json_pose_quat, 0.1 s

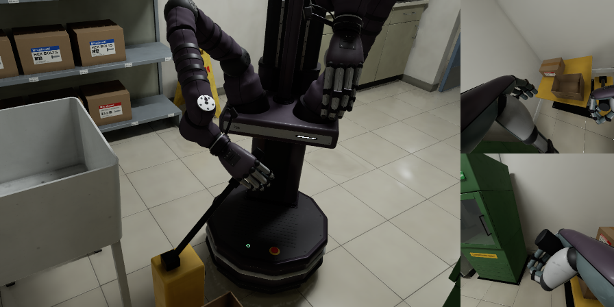R 571 12 401, -35 60 -72, 78 61 13, 0, tips 14 38 137, 23 45 141, 4 44 141, -13 44 136, -27 47 121. L 588 128 660, 0 0 -100, -100 0 0, 114, tips 15 24 137, 21 -109 141, 4 -109 141, -13 -110 136, -28 -111 118. Camera 1404 66 1011, -82 -16 -54, -22 97 4
{"right": {"position": [0.571, 0.012, 0.401], "rotation": [0.307, -0.383, -0.844, -0.217], "gripper": 0.000, "thumb": [0.014, 0.038, 0.137], "index": [0.023, 0.045, 0.141], "middle": [0.004, 0.044, 0.141], "ring": [-0.013, 0.044, 0.136], "little": [-0.027, 0.047, 0.121]}, "left": {"position": [0.588, 0.128, 0.660], "rotation": [0.001, 0.707, -0.707, -0.001], "gripper": 0.114, "thumb": [0.015, 0.024, 0.137], "index": [0.021, -0.109, 0.141], "middle": [0.004, -0.109, 0.141], "ring": [-0.013, -0.110, 0.136], "little": [-0.028, -0.111, 0.118]}}

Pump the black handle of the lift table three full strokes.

{"right": {"position": [0.586, -0.004, 0.437], "rotation": [0.364, -0.379, -0.817, -0.237], "thumb": [0.014, 0.036, 0.138], "index": [0.022, 0.043, 0.141], "ring": [-0.013, 0.042, 0.136], "little": [-0.027, 0.044, 0.121]}}
